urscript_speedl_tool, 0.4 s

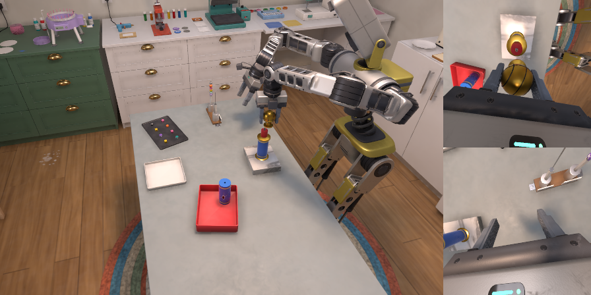R 99 803 1333, -42 90 -10, -23 0 97, 76. L 188 743 1070, 0 100 0, 100 0 5, 50. Base. Camera 1787, 0 64 77, 100 0 0

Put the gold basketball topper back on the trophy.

speedl(in_tool([0.000, 0.000, 0.000, 0.00, 0.00, 0.00]), a=5) # right
rq_move(78) # right
speedl(in_tool([0.056, -0.012, 0.041, -0.01, 0.01, -0.11]), a=5) # left
rq_move(161) # left
set_base([0.000, 0.000, 0.000])
